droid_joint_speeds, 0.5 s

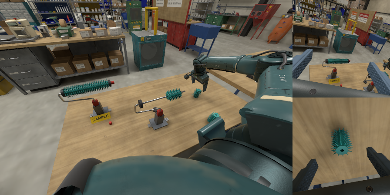R joints 104 75 -125 71 -102 73 -82, 416 -657 122, -5 -38 -92, 99 -13 -1, 98. L joints 11 65 87 132 -58 92 22, 206 340 563, 85 -52 -7, -51 -86 4, 110. Torso joints 402. Base. Head -29 44. Camera 101 -40 554, 63 -35 -69, -49 -87 0

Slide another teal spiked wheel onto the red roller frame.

[-0.06, -0.04, 0.00, -0.10, 0.03, -0.07, -0.04, 0.11, 0.00, 0.00, 0.00, 0.00, 0.00, 0.00, 0.00, 0.00, 0.000, 0.000, 0.000, 0.000, 0.00, 0.00]
